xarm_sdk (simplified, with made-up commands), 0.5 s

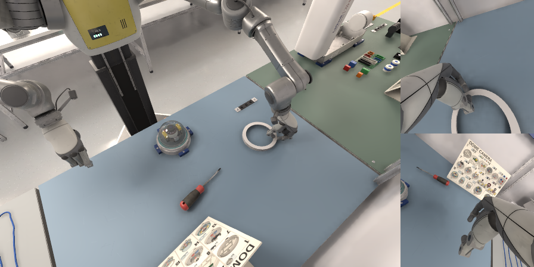R 515 -297 143, 0 0 -100, 100 0 0, 23, tips 15 23 122, 17 78 124, 7 47 80, -11 43 71. L 786 330 13, -21 -21 -96, -68 -67 29, 0, tips 18 -39 122, 19 -64 124, 7 -47 73, -11 -44 65. Base. Camera 1004 -172 705, -49 32 -81, 59 81 -4
right.set_servo_cartesian([515.4, -297.1, 143.5, -179.8, 0.0, 89.9])
right.set_gripper_position(190)
right.move_thumb(15.2, 23.3, 121.9)
right.move_index(16.9, 77.9, 123.8)
right.move_middle(7.2, 47.4, 79.5)
right.move_ring(-10.7, 43.5, 71.2)
left.set_servo_cartesian([786.4, 329.9, 12.8, 162.9, 0.0, -45.1])
left.set_gripper_position(0)
left.move_thumb(17.8, -39.3, 122.3)
left.move_index(19.1, -64.0, 123.6)
left.move_middle(6.8, -47.1, 73.0)
left.move_ring(-10.9, -44.5, 65.0)
base.move(0.0, 0.0, 0.0)

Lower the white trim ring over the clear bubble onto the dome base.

right.set_servo_cartesian([516.0, -296.9, 143.3, -179.9, 0.0, 89.9])
right.move_thumb(15.1, 23.4, 121.9)
right.move_middle(7.2, 47.4, 79.6)
left.set_servo_cartesian([783.7, 324.8, 72.0, 162.9, 0.0, -45.1])
left.move_thumb(19.0, -46.2, 120.3)
left.move_index(20.2, -58.0, 120.6)
left.move_middle(6.8, -48.1, 72.0)
left.move_ring(-10.9, -45.5, 64.0)
base.move(-0.1, 0.0, 0.0)
